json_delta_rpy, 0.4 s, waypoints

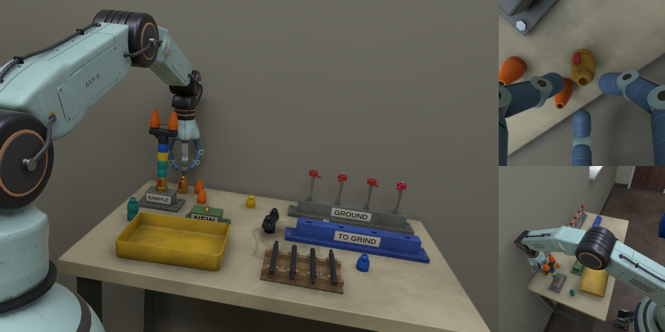R 664 -72 82, 1 -4 -100, 96 29 0, 36, tips 0 -26 146, 22 13 146, -22 13 146. Base. Camera -429 -356 469, 95 8 -31, 11 -99 10

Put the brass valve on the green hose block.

{"arm": {"position": {"x": -0.2, "y": 1.6, "z": -30.5}, "rotation": {"roll": 0.0, "pitch": 0.0, "yaw": 2.3}, "thumb": {"thumb_x": 0.0, "thumb_y": -0.1, "thumb_z": 0.0}, "index": {"index_x": 0.3, "index_y": 0.1, "index_z": 0.1}, "middle": {"middle_x": -0.3, "middle_y": 0.1, "middle_z": 0.1}}}
